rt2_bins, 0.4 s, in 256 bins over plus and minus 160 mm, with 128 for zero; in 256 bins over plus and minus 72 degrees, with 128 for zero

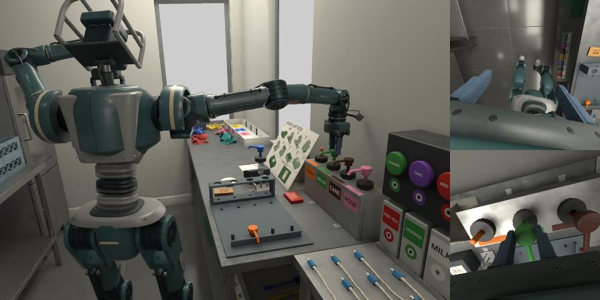R 260 -781 246, 1 1 -100, -96 -26 -1, 33. L 322 144 488, 0 0 -100, 0 -100 0, 110. Base. Camera -890 -453 595, 96 9 -28, 8 -100 -5

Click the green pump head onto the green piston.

0 128 128 128 128 128 128 140 128 128 128 128 128 128 0 128 128 128
